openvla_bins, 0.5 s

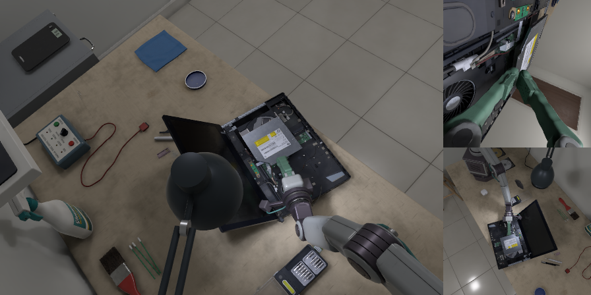R 168 42 853, -12 -65 75, -24 -72 -65, 0. Camera 1590, -17 -42 -89

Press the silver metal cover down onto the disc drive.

128 122 131 128 128 128 0
